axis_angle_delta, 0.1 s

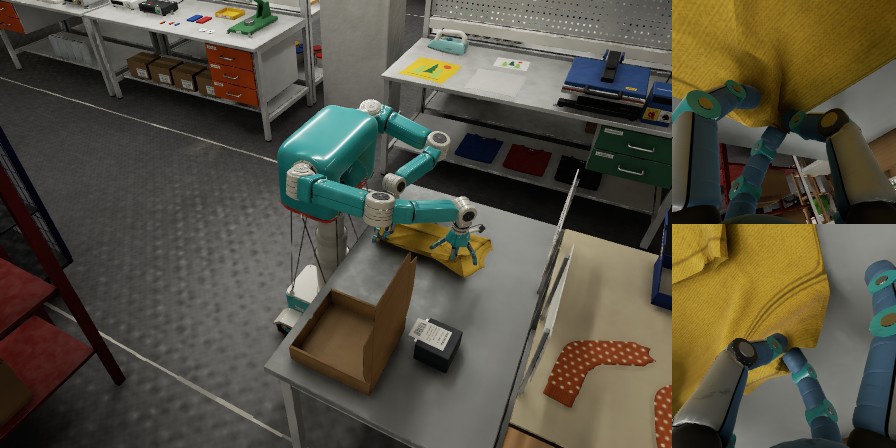R 588 -126 889, -1 -1 -100, 1 -100 1, 0, tips 0 -5 124, 75 0 122, 0 8 124, -85 0 117. L 295 -113 847, 0 -45 -89, 100 1 -1, 1, tips 0 7 122, 32 0 123, 0 -7 122, -76 0 121. Base. Camera 843 -1386 2131, -38 65 -66, 87 49 -3

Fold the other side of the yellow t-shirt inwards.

right position: 0.0 1.5 0.5; rotation: 0.01 -1.00 0.02 1.2; thumb: 0.0 3.4 -3.1; index: 0.0 0.0 0.0; middle: 0.0 -4.4 -4.9; ring: 0.0 0.0 0.0
left position: 0.0 0.6 0.3; rotation: -1.00 0.02 0.00 6.3; gripper: 0.0; thumb: 0.0 -2.9 -2.6; index: 0.0 0.0 0.0; middle: 0.0 3.9 -4.3; ring: 0.0 0.0 0.0
base: 0.0 0.0 0.0
